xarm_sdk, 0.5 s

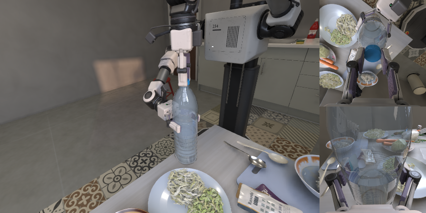R 675 218 175, 4 100 -8, 100 -4 0, 80. L 674 202 327, -1 -1 -100, -85 -52 1, 31. Camera 991 507 469, -51 -72 -46, -78 62 -9
right.set_servo_cartesian([674.8, 218.3, 174.8, -179.1, -85.3, 87.1])
right.set_gripper_position(705)
left.set_servo_cartesian([673.8, 201.7, 327.3, 179.3, 0.1, -58.7])
left.set_gripper_position(275)

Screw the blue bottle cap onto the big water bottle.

right.set_servo_cartesian([674.7, 219.4, 173.7, -180.1, -85.0, 88.1])
right.set_gripper_position(616)
left.set_servo_cartesian([675.0, 201.3, 327.1, 180.0, 0.0, -118.8])
left.set_gripper_position(2)
